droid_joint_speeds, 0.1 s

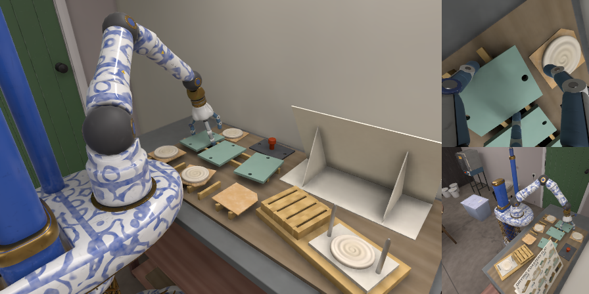R joints -55 53 -38 96 42 32 61, 562 233 835, 26 -1 -97, 45 -89 13, 121, tips 0 -73 147, 53 31 150, -61 38 147. Torso joints 538. Base. Camera -169 -596 1360, 61 64 -47, 71 -71 -4

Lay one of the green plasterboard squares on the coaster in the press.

[-0.03, -0.12, -0.06, 0.01, -0.08, 0.11, -0.01, 0.25, 0.000, 0.000, 0.000, 0.000, 0.000, 0.000, 0.000, 0.000, 0.000, 0.000, 0.000, 0.000, 0.00]
